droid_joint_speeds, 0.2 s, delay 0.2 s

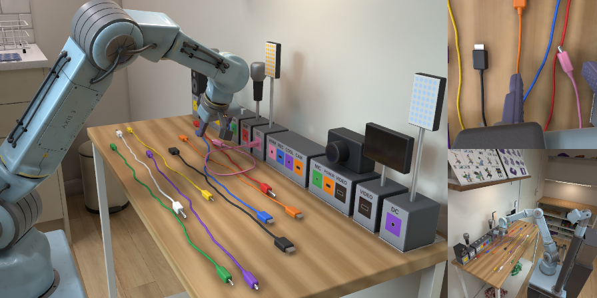R joints 33 31 51 97 -11 73 -113, 536 112 856, -10 52 -85, 98 20 0, 63. Torso joints 281. Base. Camera 90 -912 1211, 42 84 -34, 90 -44 -1

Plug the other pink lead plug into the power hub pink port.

[-0.03, 0.05, -0.02, 0.04, 0.00, -0.09, 0.01, 0.62, 0.000, 0.000, 0.000, 0.00]
